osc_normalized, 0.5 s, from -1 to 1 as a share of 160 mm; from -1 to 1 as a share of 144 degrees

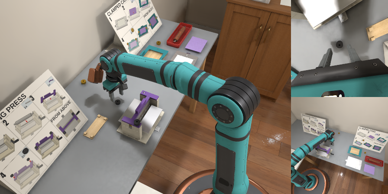R 691 -165 858, 0 0 -100, 25 97 0, 48. Camera 176 519 1795, 31 -59 -75, -89 -46 -1

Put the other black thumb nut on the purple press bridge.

[0.004, 0.000, -0.214, 0.000, 0.000, 0.000, 0.31]
